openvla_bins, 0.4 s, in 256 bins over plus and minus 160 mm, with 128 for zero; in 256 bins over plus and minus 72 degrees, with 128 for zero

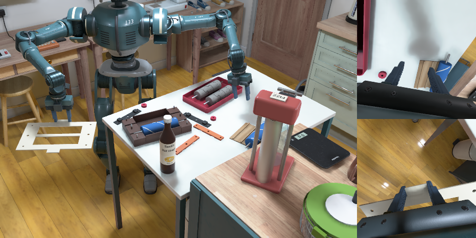R -516 8 1703, -1 83 56, 100 -2 6, 49. L 311 -109 1873, 18 89 42, 75 15 -64, 59. Base. Camera 1099, 2 -82 -57

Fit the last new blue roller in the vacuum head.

128 128 128 128 128 128 91 163 172 69 122 129 120 136 128 128 128
